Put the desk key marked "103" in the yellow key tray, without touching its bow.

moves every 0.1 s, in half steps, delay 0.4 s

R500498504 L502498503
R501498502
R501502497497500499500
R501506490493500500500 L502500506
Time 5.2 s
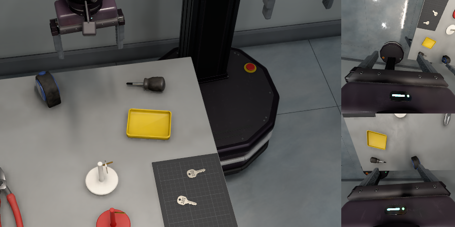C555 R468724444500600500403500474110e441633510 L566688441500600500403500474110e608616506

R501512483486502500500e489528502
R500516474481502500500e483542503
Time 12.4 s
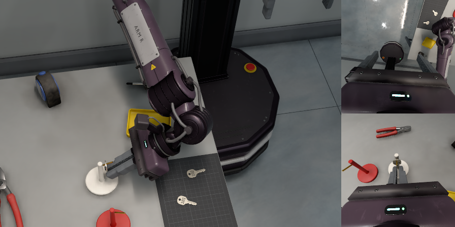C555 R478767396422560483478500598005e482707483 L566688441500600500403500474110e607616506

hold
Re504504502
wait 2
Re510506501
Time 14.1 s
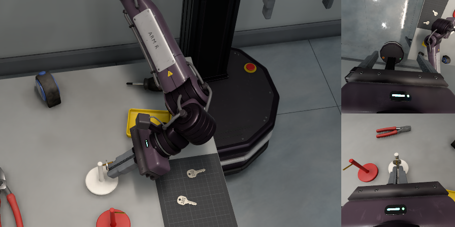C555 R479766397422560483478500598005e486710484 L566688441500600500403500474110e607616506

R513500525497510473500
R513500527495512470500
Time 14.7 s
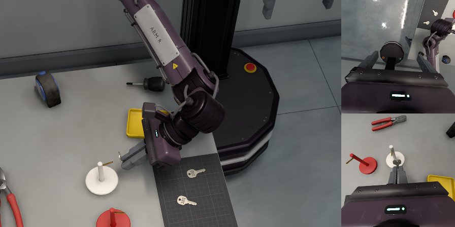C555 R486765400429569485483504598005e485711486 L566688441500600500403500474110e607616506

R515500528496512467500
R515500528496512467500
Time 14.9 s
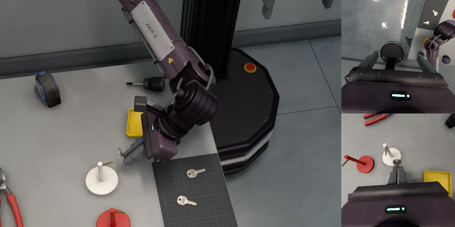C555 R487765404440579487489508599005e484714489 L566688441500600500403500474110e607616506

R514500526496512467500
R514500526495512465500
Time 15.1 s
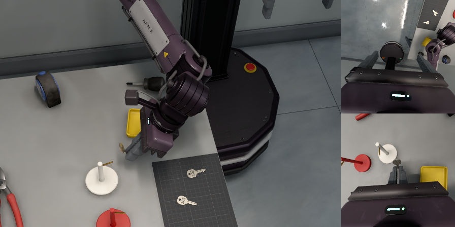C555 R488766406448585487494511599005e483717493 L566688441500600500403500474110e607616506

R515498528495512465500
R515498528496512467500
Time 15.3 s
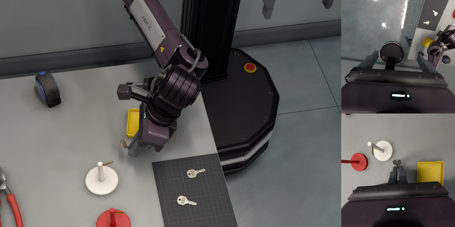C555 R490766410462592488501514599005e485721497 L566688441500600500403500474110e607616506

R516498525496512467500
R516496525496512467500
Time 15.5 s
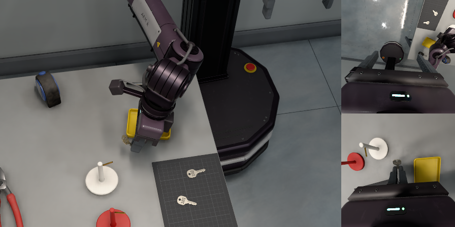C555 R492766412474596488508515599005e487724501 L566688441500600500403500474110e607616506

R514496526496512467500
R514496526496512467500
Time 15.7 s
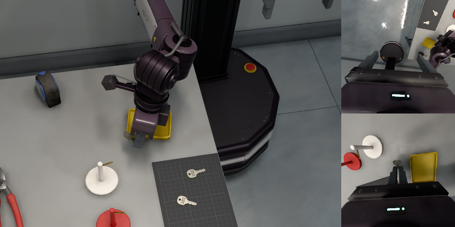C555 R493766415486598486514516598005e491727506 L566688441500600500403500474110e607616506

R516496525496512467500
R516494525495512465500
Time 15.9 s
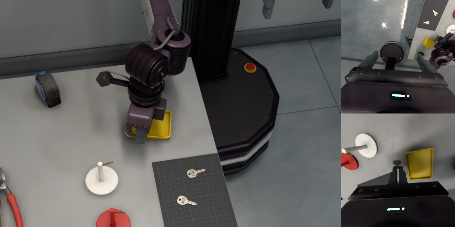C555 R495766418498599485521515597005e496729509 L566688441500600500403500474110e607616506

R516494525495512465500
R516494525496512467500
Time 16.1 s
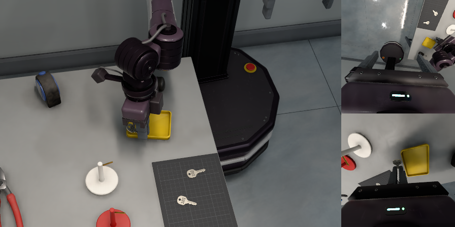C555 R496766420510598483527514595005e502731511 L566688441500600500403500474110e607616506

R515492524496512467500
R515492524496512467500
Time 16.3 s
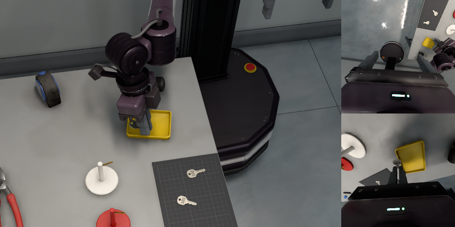C555 R498765423522596480533512594005e508732513 L566688441500600500403500474110e607616506

R514494522497510469500e521492489
R511494517497508476500e504496488
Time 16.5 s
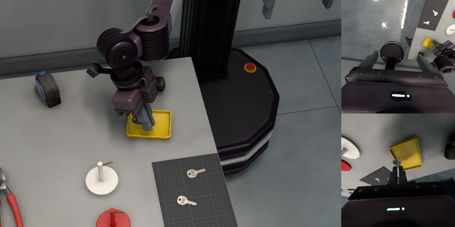C555 R499765425531592478538510592005e515731514 L566688441500600500403500474110e607616506

R505494511498506485500e497498492
Re498498494
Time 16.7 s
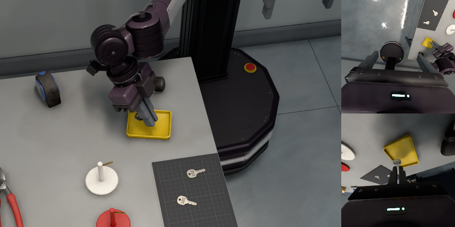C555 R501764428544586473544505590005e520731514 L566688441500600500403500474110e607616506

hold
hold
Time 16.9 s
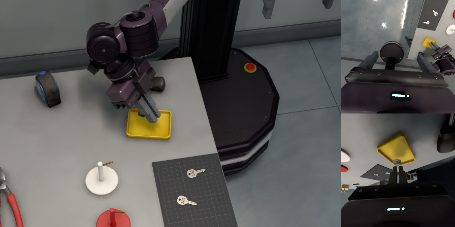C555 R502764429550581471547502588005e523730513 L566688441500600500403500474110e607616506

hold
hold
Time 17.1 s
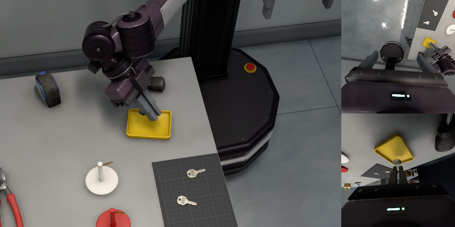C555 R503764431555577468550500587005e523730513 L566688441500600500403500474110e607616506

R501516502
R502532499
R504532500e507492481
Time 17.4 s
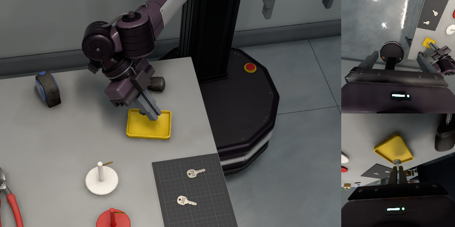C555 R503764431555578469550500587005e523730513 L566688441500600500403500474110e607616506

R503526501e499494484
R501518502e499494487
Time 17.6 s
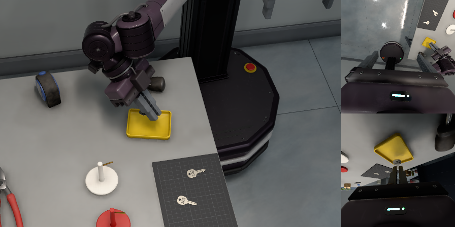C555 R503764431555578469550500587005e523730513 L566688441500600500403500474110e607616506

R502514503e500496488
Re499496491
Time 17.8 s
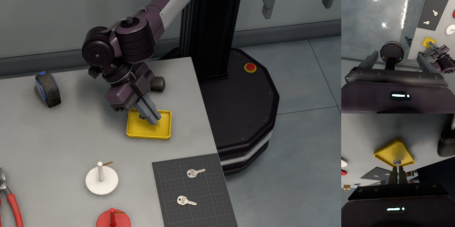C555 R503767430555577469550500587005e525729511 L566688441500600500403500474110e607616506

hold
hold
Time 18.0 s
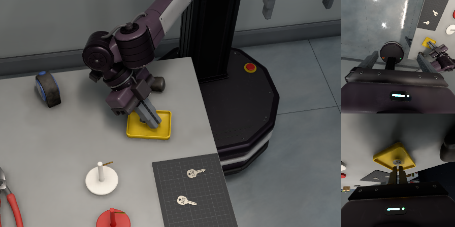C555 R503771430555578469550500587005e525728510 L566688441500600500403500474110e607616506

hold
R501498502500500500513
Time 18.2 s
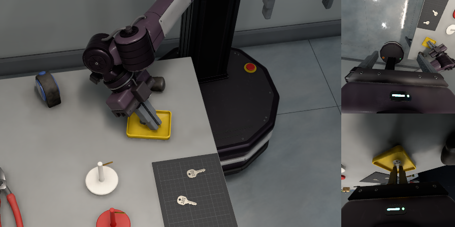C555 R503773430555578469550500587005e525728509 L566688441500600500403500474110e607616506

hold
hold
hold
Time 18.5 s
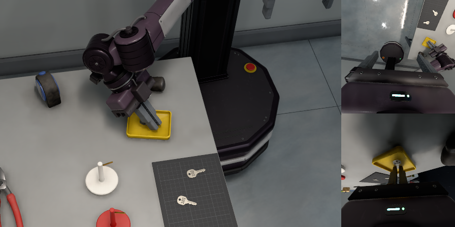C555 R503773430555578469550500587005e525728509 L566688441500600500403500474110e607616506

hold
hold
R499486503
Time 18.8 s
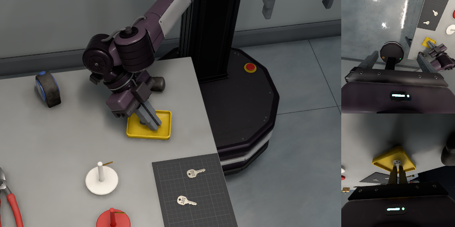C555 R503773430555578469550500587009e525728509 L566688441500600500403500474110e607616506

R499464503
R499442503500500500540e479512516
R502426503500500500540e474512514
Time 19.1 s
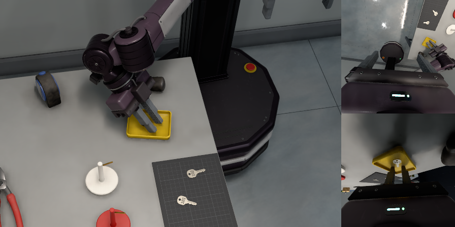C555 R503773430555578469550500587018e525728509 L566688441500600500403500474110e607616506

R503426505500500500540e486506509
R502438503500500500540e512498500
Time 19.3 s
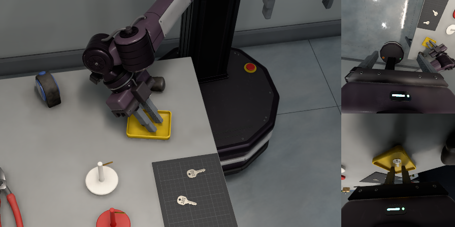C555 R503772430555578469550500587018e524728510 L566688441500600500403500474110e607616506

R503460501500500500540e522494493
R501482502500500500540
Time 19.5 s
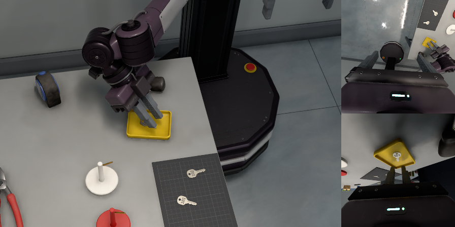C555 R503766430555578469550500587018e522730512 L566688441500600500403500474110e607616506

R501496502499500498540
R499498503497500499540
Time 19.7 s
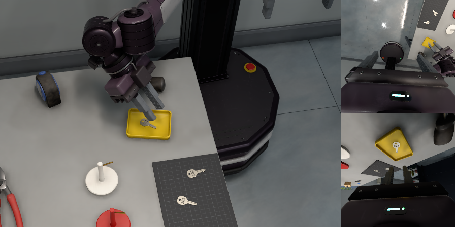C555 R503760430554578469550500587025e519731514 L566688441500600500403500474110e607616506

R501498502498500501540
R502498503500500500538
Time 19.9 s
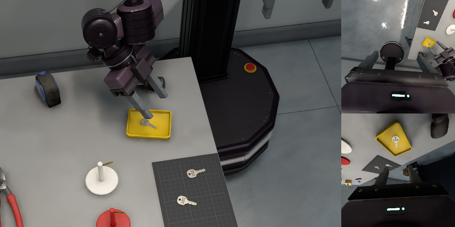C555 R503754430554578469550500587053e522730514 L566688441500600500403500474110e607616506

hold
hold
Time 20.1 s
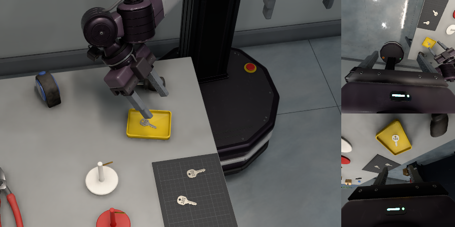C555 R503753430555578469550500587058e522730513 L566688441500600500403500474110e607616506

hold
hold
